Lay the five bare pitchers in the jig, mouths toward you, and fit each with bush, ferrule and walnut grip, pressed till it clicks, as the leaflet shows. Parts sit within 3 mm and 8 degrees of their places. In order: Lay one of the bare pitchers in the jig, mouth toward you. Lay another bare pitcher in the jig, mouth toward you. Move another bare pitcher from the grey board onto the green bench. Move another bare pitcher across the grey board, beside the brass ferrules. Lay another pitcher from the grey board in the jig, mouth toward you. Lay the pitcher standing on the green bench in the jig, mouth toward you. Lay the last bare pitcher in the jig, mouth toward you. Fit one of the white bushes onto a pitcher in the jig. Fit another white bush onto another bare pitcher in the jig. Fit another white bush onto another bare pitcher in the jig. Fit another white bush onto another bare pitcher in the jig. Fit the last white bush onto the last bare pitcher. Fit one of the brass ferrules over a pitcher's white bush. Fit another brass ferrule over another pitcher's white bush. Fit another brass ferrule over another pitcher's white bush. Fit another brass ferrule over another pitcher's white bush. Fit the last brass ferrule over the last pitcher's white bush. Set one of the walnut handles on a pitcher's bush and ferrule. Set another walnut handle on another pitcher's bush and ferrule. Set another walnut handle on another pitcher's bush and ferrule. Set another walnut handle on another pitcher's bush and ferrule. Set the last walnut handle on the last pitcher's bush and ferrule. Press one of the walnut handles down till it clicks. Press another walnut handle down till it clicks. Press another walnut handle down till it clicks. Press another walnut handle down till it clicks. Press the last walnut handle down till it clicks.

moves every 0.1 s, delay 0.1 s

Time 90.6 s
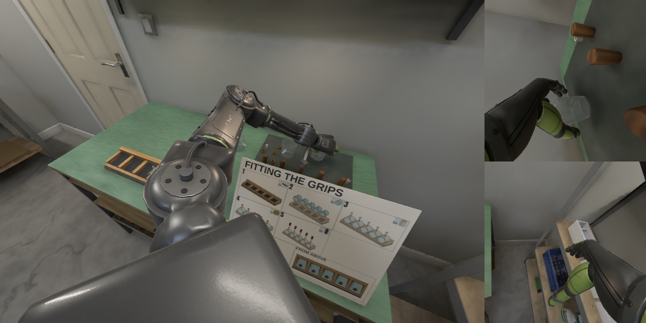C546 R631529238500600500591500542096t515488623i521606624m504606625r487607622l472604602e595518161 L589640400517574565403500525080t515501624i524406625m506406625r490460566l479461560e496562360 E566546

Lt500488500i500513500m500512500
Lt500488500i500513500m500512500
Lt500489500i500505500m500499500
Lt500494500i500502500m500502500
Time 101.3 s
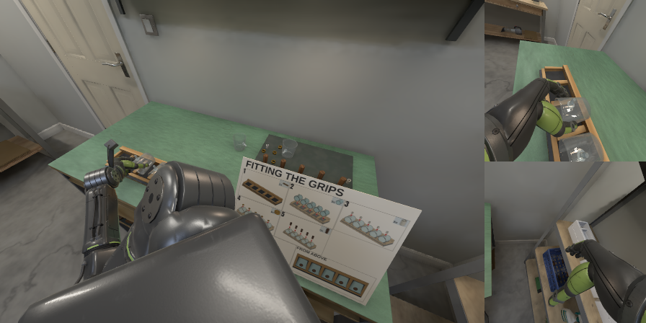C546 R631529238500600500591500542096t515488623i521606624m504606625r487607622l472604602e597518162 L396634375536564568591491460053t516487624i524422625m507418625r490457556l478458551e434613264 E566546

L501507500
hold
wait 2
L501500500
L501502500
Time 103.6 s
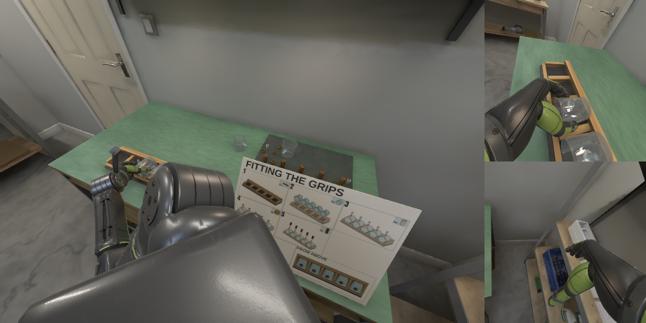C546 R631529238500600500591500542096t515488623i521606624m504606625r487607622l472604602e597518162 L396639375535564568592491461053t516488625i524421625m506418625r490457556l478458551e438617266 E566546

Lt499503500i500497500m501497500
Lt500504500i500495500m500495500
Lt499504500i500494500m500494500r500500503l501502503
Lt499501500i500497500m500498500r500501503l501503505
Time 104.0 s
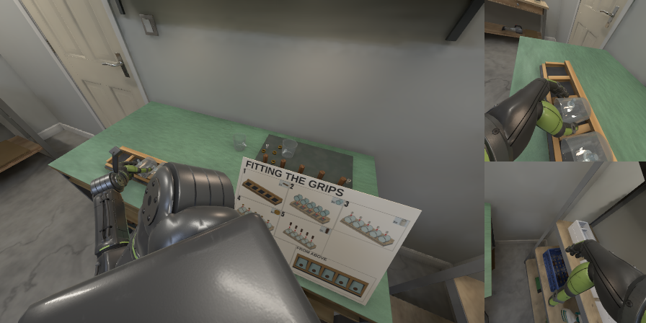C546 R631529238500600500591500542096t515488623i521606624m504606625r487607622l472604602e597518162 L396638375535564568592491461062t516492625i524417625m507414625r490457556l478458551e438617266 E566546

Lt499499500m500502500r500502507l500501503
Lt500498500r500501503l500501505
Lt500498500r500500502
Lr500500502l501501504
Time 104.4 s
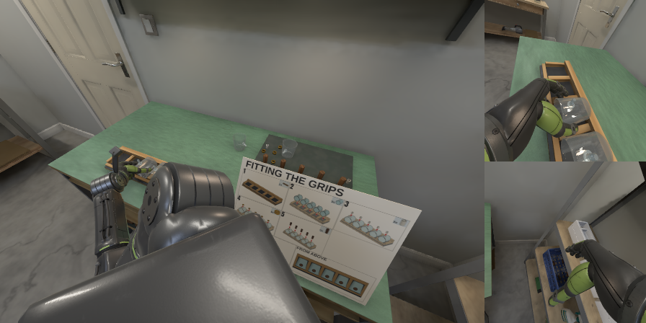C546 R631529238500600500591500542096t515488623i521606624m504606625r487607622l472604602e597518162 L396638375535564568592491461062t515492625i524415625m507415626r490459562l478461557e438617266 E566546

L500498500l501500502
L500490500r500500502
L500480500r500500502
L501473500
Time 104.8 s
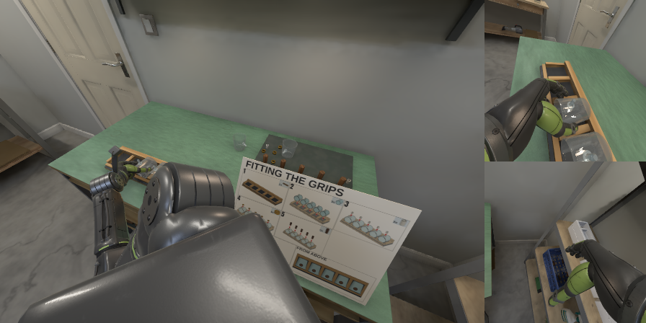C546 R631529238500600500591500542096t515488623i521606624m504606625r487607622l472604602e597518162 L395636375535564568592491461061t515491625i524415625m507415626r490459564l479461559e437616265 E566546

L502470501500501500500t500506500i500494500m500494500
L506468504501505503500t500510500i500491500m500491500r500501501
L512470509503511506500
L518479514504516509500r500500501
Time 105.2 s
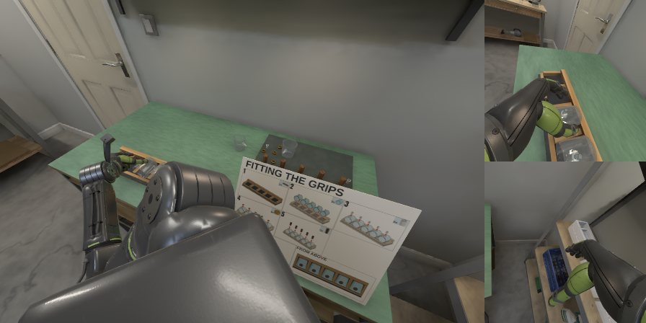C546 R631529238500600500591500542096t515488623i521606624m504606625r487607622l472604602e597518162 L397623376537564567590495456075t515498625i524408626m507408626r490460566l479461559e432612266 E566546

L523489517505520512500t500501500
L525493518505522514500
L526494518505522515500
L527494518506521515500
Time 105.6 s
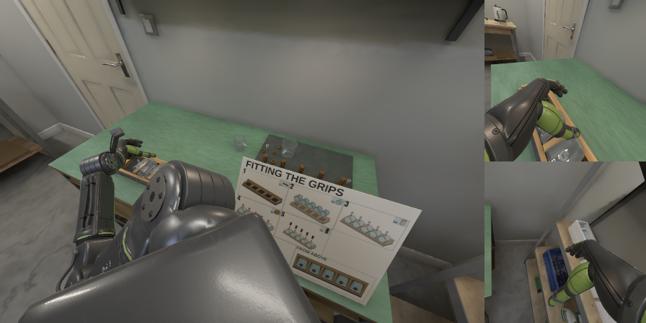C546 R631529238500600500591500542096t515488623i521606624m504606625r487607622l472604602e597518162 L408618384544568559571514431080t515501625i524406625m507406626r490460566l479461559e427607268 E566546

L528495517506520516500
L530495517506520517500
L531495516506519518500
L533496515506518519500
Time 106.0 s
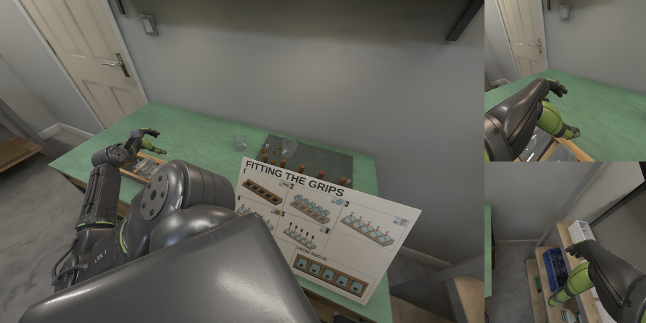C546 R631529238500600500591500542096t515488623i521606624m504606625r487607622l472604602e597518162 L420617391543574551541535415080t515501625i524406625m507406626r490460566l479461559e424605274 E566546

L534497515505517519500
L535497515505516520500
L536498514506516521500
L538499514506515521500
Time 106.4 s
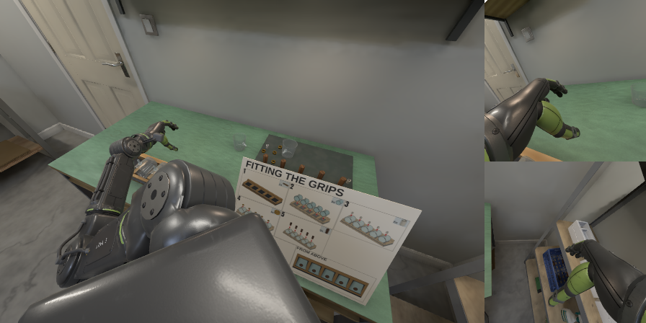C546 R631529238500600500591500542096t515488623i521606624m504606625r487607622l472604602e597518162 L435616398532582547505548413080t515501625i524406625m507406626r490460566l479461559e422604281 E566546

L539500514506514521500e500500520
L540501514505513522500e502501522
L543502514505512523500
L544503515505511523500
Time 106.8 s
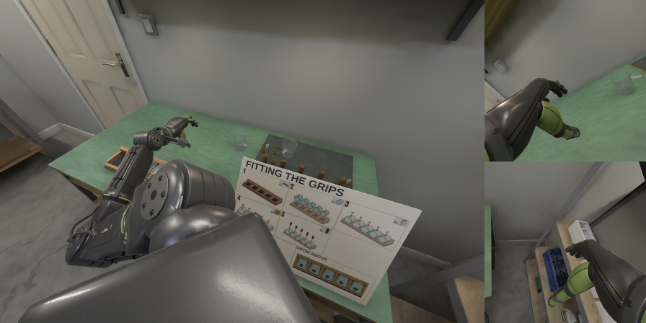C546 R631529238500600500591500542096t515488623i521606624m504606625r487607622l472604602e597518162 L451618404514586549470551419080t515501625i524406625m507406626r490460566l479461559e422604291 E566546

L545505515504511524500
L548507515502510524500
L549508515501508524500
L549509516500507524500
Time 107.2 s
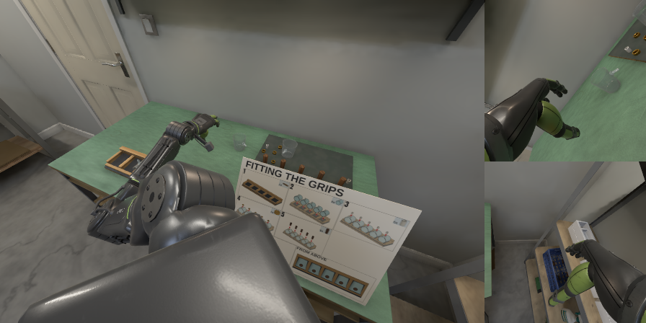C546 R631529238500600500591500542096t515488623i521606624m504606625r487607622l472604602e597518161 L471621411490584553441538429080t515501625i524406625m507406626r490460566l479461559e428605306 E566546

L548510516499507524500
L544509515498506521500
L538509513497504518500
L531509510497503514500
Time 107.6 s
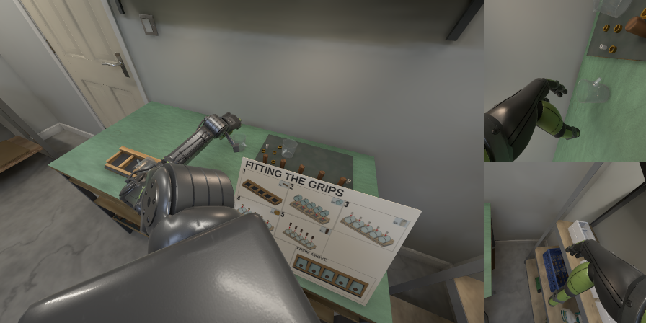C546 R631529238500600499591500542096t515488623i521606624m504606625r487607622l472604602e596518161 L490626419467578553426513434080t515501625i524406625m507406626r490460566l479461559e437602326 E566546

L523508507498502511500
L512509503499501506500
L504509500499501502500
L501506498
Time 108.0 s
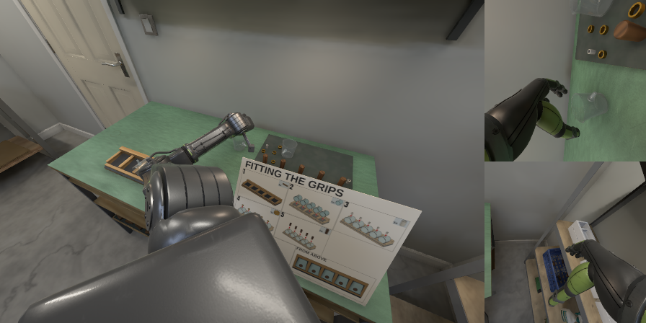C546 R631529238500600499591500542096t515488623i521606624m504606625r487607622l472604602e596518161 L498630422457574552423500436080t515501625i524406625m507406626r490460566l479461559e443600333 E566546

L500502499500500500500
L500500499
hold
hold
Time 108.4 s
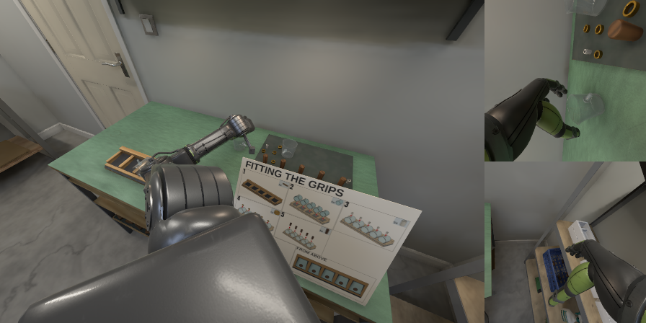C546 R631529238500600500591500542096t515488623i521606624m504606625r487607622l472604602e596518161 L498632422457574551423500436080t515501625i524406625m507406626r490460566l479461559e443600333 E566546

hold
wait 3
L498498498
hold
hold
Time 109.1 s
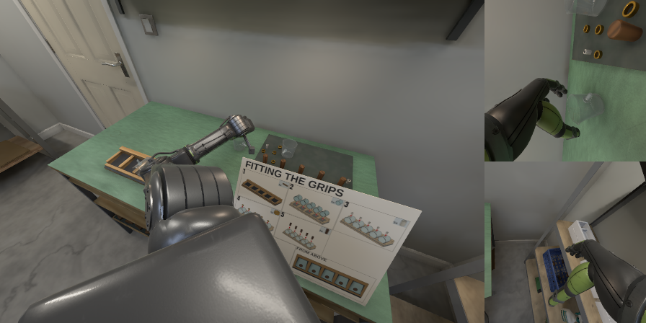C546 R631529238500600500591500542096t515488623i521606624m504606625r487607622l472604602e596518161 L498632421457574551423500436080t515501625i524406625m507406626r490460566l479461559e443600332 E566546

hold
L500504500500497500500
L501510501500494500500
L501515501500494500500
L500518501
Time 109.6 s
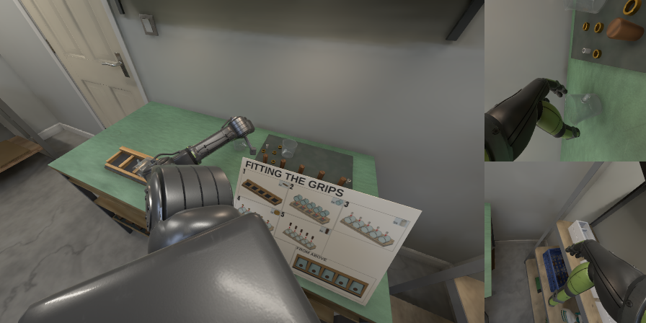C546 R631529238500600500591500542096t515488623i521606624m504606625r487607622l472604602e596518161 L498635422454574549427500432080t515501625i524406625m507406626r490460566l479461559e446602333 E566546

L500517500501499500500
L500512498
L499505498
L499501499500500500500
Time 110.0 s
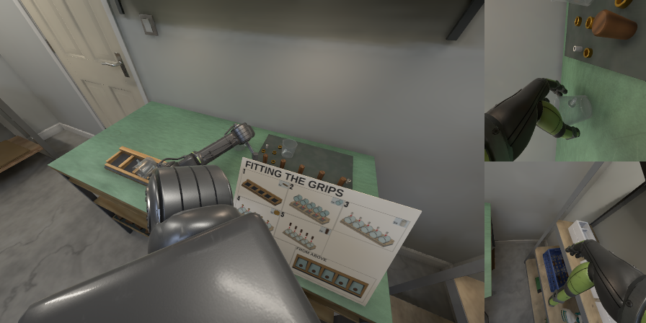C546 R631529238500600499591500542096t515488623i521606624m504606625r487607622l472604602e596518161 L498642422453574548428500430080t515501625i524406625m507406626r490460566l479461559e447605331 E566546

hold
Lt500495500i500506500m499506500
Lt500489500i500512500m499512500
Lt500489500i500512500m500512500
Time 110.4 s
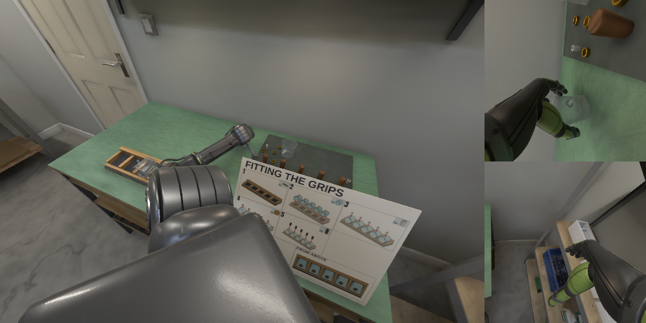C546 R631529238500600500591500542096t515488623i521606624m504606625r487607622l472604602e596518161 L498642422453574548428500430074t515498625i524410625m506409626r490460566l479461559e447605331 E566546

Lt500490500i500512500m500512500
Lt500496500i500506500m500507500
Lt500490500i499504500m500505499r500500499l500500499
Lt501475497i499508499m500509497r500500497l500500497
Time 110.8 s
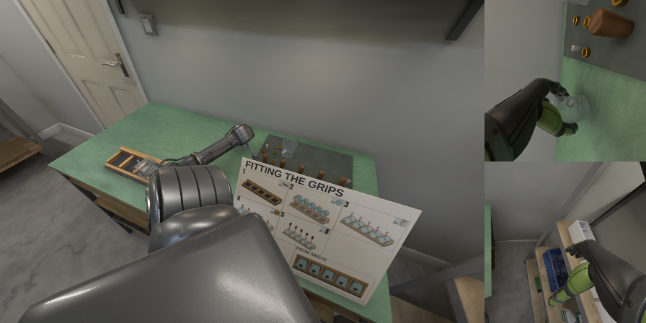C546 R631529238500600500591500542096t515488623i521606624m504606625r487607622l472604602e596518161 L498642422453574548428500430056t515491625i524421626m506420626r490460566l479461559e447605331 E566546

Lt502464493i498514498m500514496l501500497
Lm500515496r500500497
Lt503464492i498519497m499519495r500500497l501499498
Ll501500498
Lr500500497l500500498
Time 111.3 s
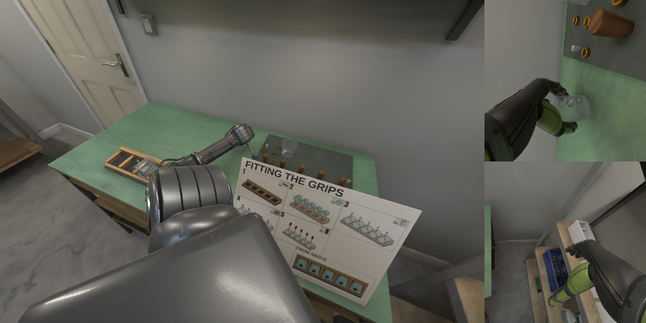C546 R631529238500600500591500542096t515488623i521606624m504606625r487607622l472604602e596518161 L498642422453574548428500430053t515488625i523420626m505420625r490460561l479460555e447605331 E566546

Lt503464491l500500498
L500496498r500499497l500500498
L500487498
L498475499i499519496r500499498l500499498
L494462498500498498500
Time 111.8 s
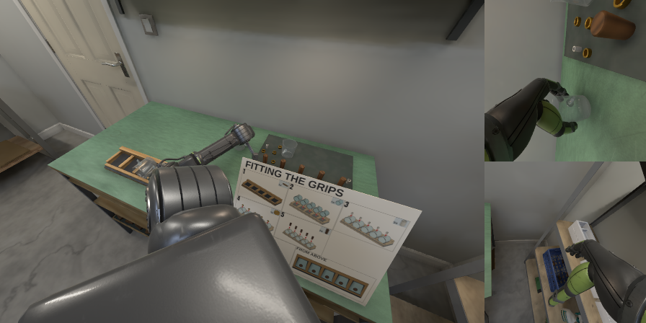C546 R631529238500600499591500542096t515488623i521606624m504606625r487607622l472604602e596518161 L498639422453574548428500430053t515488625i523420626m505420625r490459558l479460553e446603332 E566546

L489454496500496495500
L474466491501491489500r500499499l500499499
L459483486502485483500
L449493484503482480500
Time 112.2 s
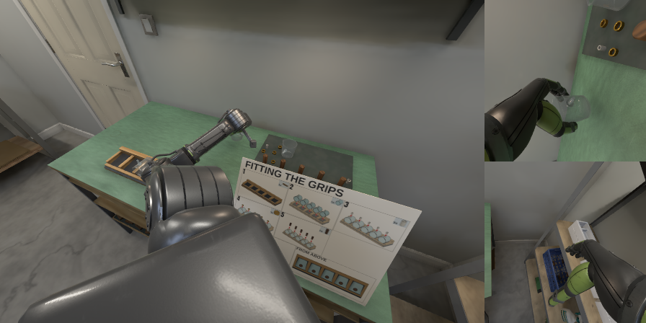C546 R631529238500600500591501542096t515488623i521606624m504606625r487607622l472604602e596518161 L490624419458579544436509424053t515488625i524421625m505420625r490458557l478459551e441605326 E566546

L447495484503481480500m500518495r499499499
L448496483503481480500e492518461
L449496483503481479500
L449496483502482479500
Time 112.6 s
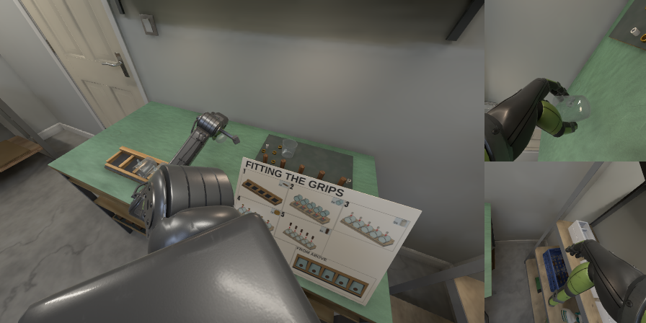C546 R631529238500600500591500542096t515488623i521606624m504606625r487607622l472604602e596518161 L468622412474588539466529411053t515488625i524421625m506420625r490457556l478458551e437613308 E566546

L449496483502482480500
L449496483503481480500
L450496483503481479500
L450496483503482479500
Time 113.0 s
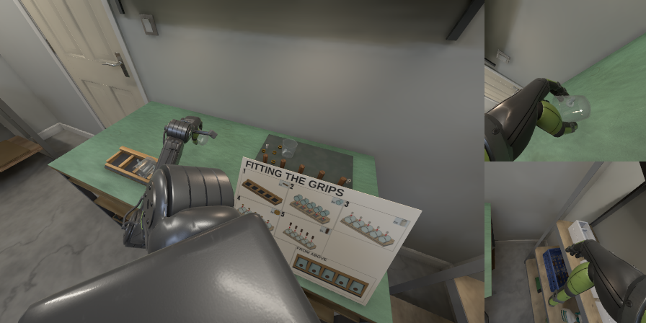C546 R631529238500600500591500542096t515488623i521606624m504606625r487607622l472604602e596518161 L446621405493592538504538408053t515488625i524421625m506420625r490457556l478458551e439618296 E566546

L449496483503482480500
L449497482502482480500
L450497482502482479500
L450497483503481479500
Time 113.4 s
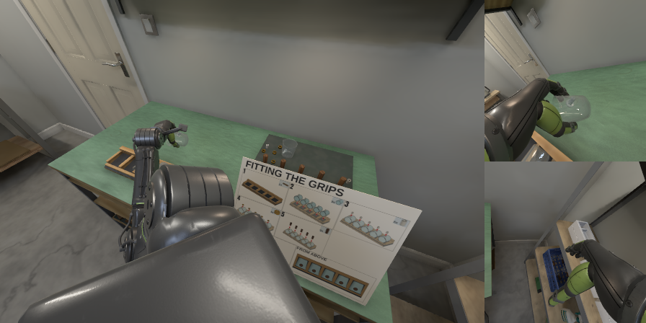C546 R631529238500600500591500542096t515488623i521606624m504606625r487607622l472604602e597518162 L424620398512590542540534415053t515488625i524421625m506420625r490457556l478458551e440620290 E566546

L450497482503481480500
L451497482502482480500
L450497482502482479500
L451497483503482480500
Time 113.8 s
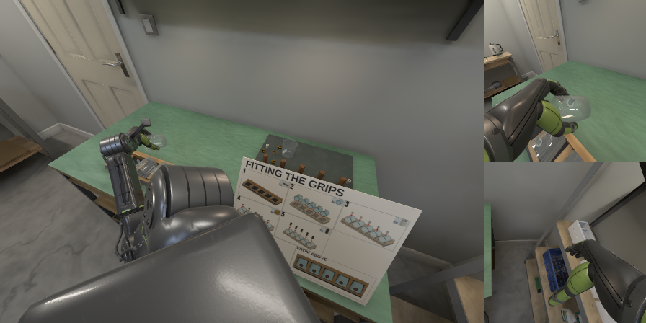C546 R631529238500600500591500542096t515488623i521606624m504606625r487607622l472604602e597518162 L402618391527582551571520432053t515488625i524421625m506420625r490457556l478458551e439619290 E566546

L453498483503483481500
L459499485502484483500
L465502487501486485500
L475513490501490490500
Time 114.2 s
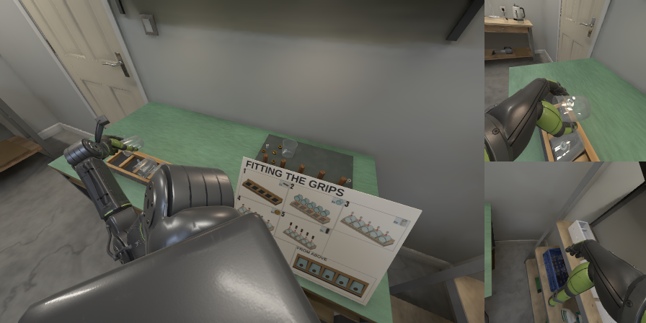C546 R631529238500600500591500542096t515488623i521606624m504606625r487607622l472604602e597518162 L383618385535570562588499453053t515488625i524421625m506420625r490457556l478458551e435616292 E566546

L486523494501494494500
L495522497
L499514498
L501507499
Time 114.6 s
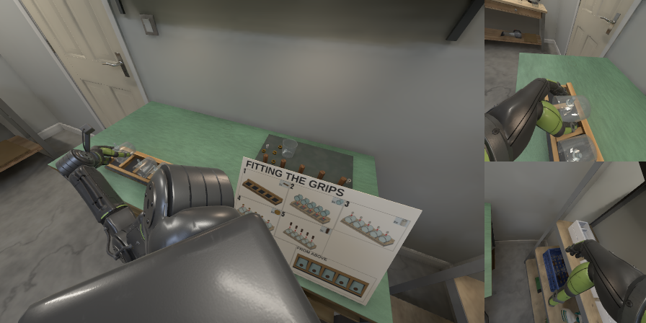C546 R631529238500600500591500542096t515488623i521606624m504606625r487607622l472604602e597518162 L377626383536567566591491459053t515488625i524421625m506420625r490457556l478458551e437617292 E566546

L501503500
hold
hold
hold
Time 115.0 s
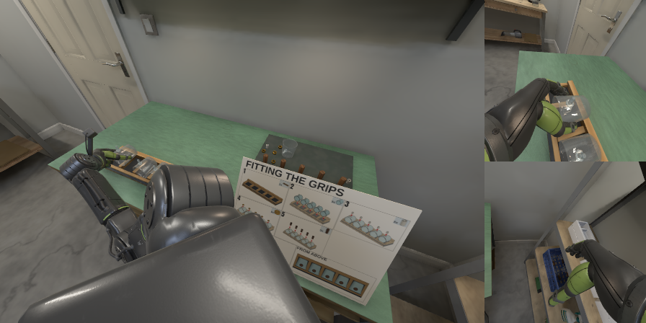C546 R631529238500600500591500542096t515488623i521606624m504606625r487607622l472604602e597518162 L377628383535567566591492459053t515488625i524421625m506420625r490457556l478458551e437617292 E566546

hold
hold
L501498499
hold
L502498499
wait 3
L502503501501499497500
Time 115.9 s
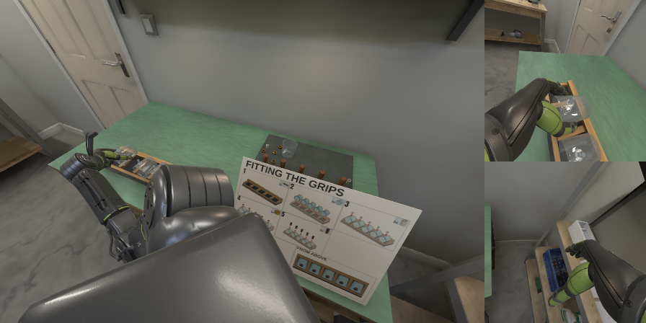C546 R631529238500600500591500542096t515488623i521606624m504606625r487607622l472604602e597518162 L377628382535567566591492459053t515488625i524421625m506420625r490457556l478458551e437618292 E566546

L502508502502499495500
L502511502502499496500t502465491m500518495
L502513501
L501512501500500499500
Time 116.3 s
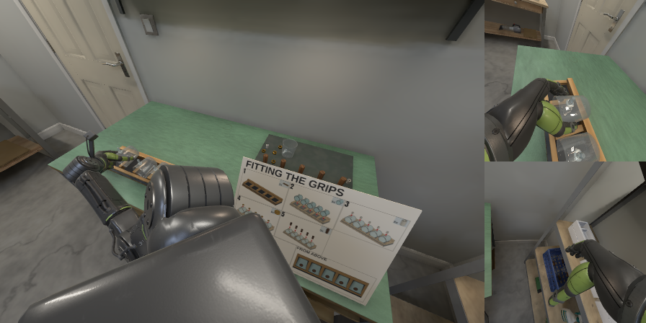C546 R631529238500600500591500542096t515488623i521606624m504606625r487607622l472604602e597518162 L378632384538563567591488460053t515488624i524421625m506420625r490457556l478458551e439619293 E566546

L501508501
L501503500
hold
hold
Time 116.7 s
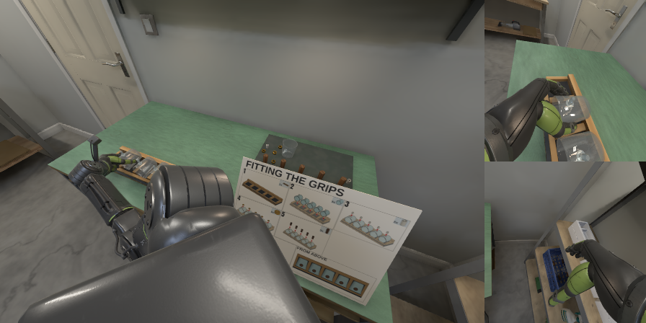C546 R631529238500600500591500542096t515488623i521606624m504606625r487607622l472604602e597518161 L378636384539563567591487460053t514488624i524421625m506420625r490457556l478458551e439619293 E566546

hold
L501499500
L501501500
L501503500
L501504499
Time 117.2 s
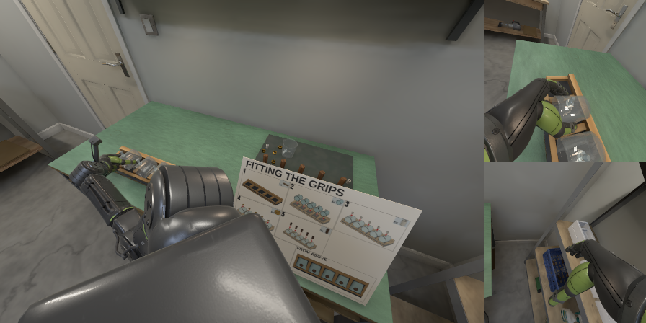C546 R631529238500600500591500542096t515488623i521606624m504606625r487607622l472604602e597518162 L378637384538563567591487460053t514488624i524421625m506420625r490457556l478458551e439619293 E566546

L501504499
L501503499
L501501499
Lt504464492i497519497
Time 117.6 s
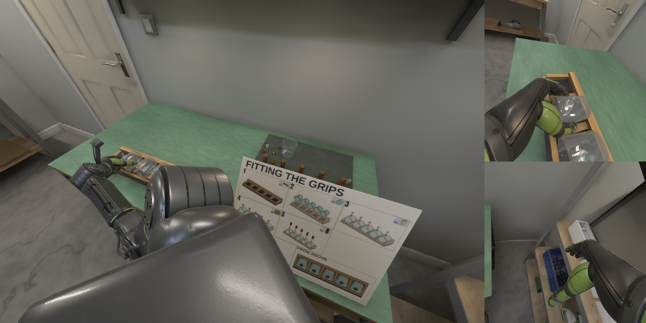C546 R631529238500600500591500542096t515488623i521606624m504606625r487607622l472604602e597518162 L378639384539563567591487460053t514488624i524421625m506420625r490457556l478458551e440619293 E566546

hold
hold
hold
hold
L499498500
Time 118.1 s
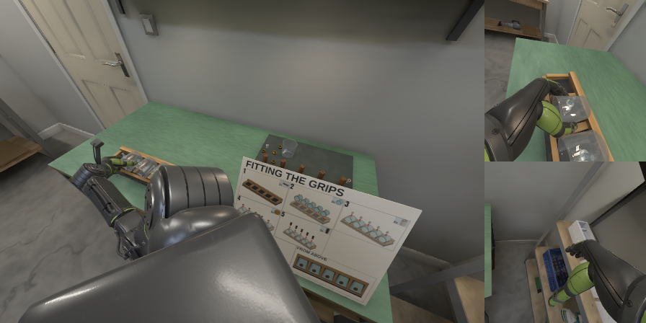C546 R631529238500600500591500542096t515488623i521606624m504606625r487607622l472604602e597518162 L378639384539563567591487460053t515489624i523421626m506420625r490457556l478458551e440619293 E566546

L498498501
hold
L500499500t503473495i499514498m500514497
Lt501491499i500505499m500505499
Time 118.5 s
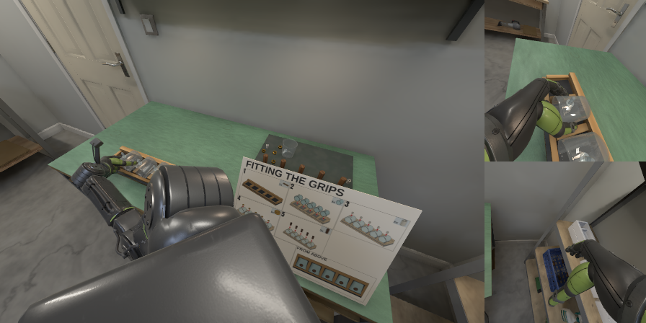C546 R631529238500600500591500542096t515488623i521606624m504606625r487607622l472604602e597518162 L377639384539563567591487460054t515489624i523421626m506420625r490457556l478458551e439619293 E566546

Lt500501500i500499500m500499500
Lt499503500i500497500m500497500
Lt500504500i500495500m500495500
Li500495500m500494500r500500503l500501504
